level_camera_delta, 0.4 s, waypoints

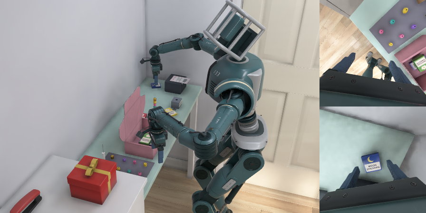R -29 1178 2236, 0 100 0, -11 0 99, 79. L -13 1090 1361, 0 100 0, -29 0 96, 98. Base. Camera 1222, 0 53 85, 100 0 0

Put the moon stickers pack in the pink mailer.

R501531499500500500500 L500500500 B500500500
